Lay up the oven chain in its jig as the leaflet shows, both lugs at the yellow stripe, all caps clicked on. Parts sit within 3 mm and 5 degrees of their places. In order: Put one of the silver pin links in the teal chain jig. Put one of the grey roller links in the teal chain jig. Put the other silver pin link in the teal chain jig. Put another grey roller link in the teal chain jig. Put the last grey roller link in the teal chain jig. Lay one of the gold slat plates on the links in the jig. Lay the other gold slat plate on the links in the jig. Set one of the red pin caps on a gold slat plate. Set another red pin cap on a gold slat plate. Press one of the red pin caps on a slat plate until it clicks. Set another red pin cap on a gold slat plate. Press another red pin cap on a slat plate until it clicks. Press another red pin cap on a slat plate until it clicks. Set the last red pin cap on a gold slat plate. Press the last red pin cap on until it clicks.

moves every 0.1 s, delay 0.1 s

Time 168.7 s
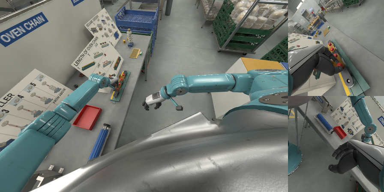C558 R512629310500600500400500501030t515524624i524569626m506569625e606566304 L449646359500600500479500402005t516468625i516439626m506456564e424579268

Lt500502500i500498500
Lt500502500i500498500
L500499499t500505500i500494500m500500502
L500493499t500506500i500493500m500502503
L500486499t500504500m500502504
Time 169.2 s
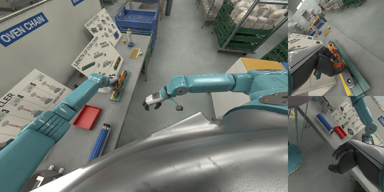C558 R512630310500600500400500501030t515524624i524569626m506569625e606566304 L449645358500600500479500402012t516472625i516434626m506456566e423579268

L499481499500498500500i499498500m500502504
L499481495500496500500i499500499m500499506
L498478487500493500500t500506500i500495499m500498505
L496476477500491500500t500511500i500489500
L494476466500488500500t500515500i500486500
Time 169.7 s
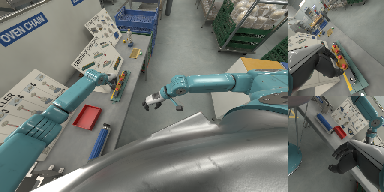C558 R512630310500600500400500501030t515524624i524569626m506569625e606566304 L448635355500600500486500401020t515478625i515428625m506457573e417579265

L493478457499487500500
L492485453499486500500e474509471
L492491454499486500500
L493496461499488500500
L495498470499491500500
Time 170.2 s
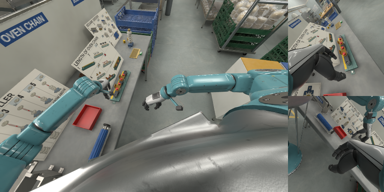C558 R512629310500600500400500501030t515524624i524569626m506569625e606566304 L444626333500600501510501401039t515491625i515416625m506456574e403584251

L497500481499495500500
L498501489499497500500
L499501495
L500500498
hold
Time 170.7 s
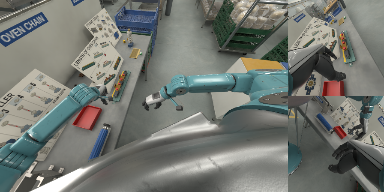C558 R512629310500600500400500501030t515524624i524569626m506569625e606566304 L443626325500600500518500402039t515491625i515416625m506456574e400587245

hold
hold
hold
hold
hold
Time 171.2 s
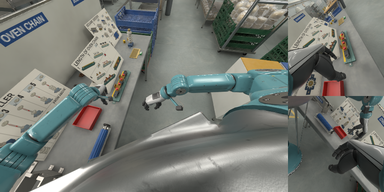C558 R512629310500600500400500501030t515524624i524569626m506569625e606566304 L443626325500600500518500402039t515491625i515416625m506456574e400587245

hold
hold
hold
hold
hold
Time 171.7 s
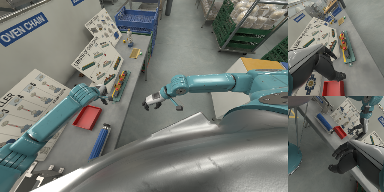C558 R512629310500600500400500501030t515524624i524569626m506569625e606566304 L443626325500600500518500402039t515491625i515416625m506456574e400587245

done
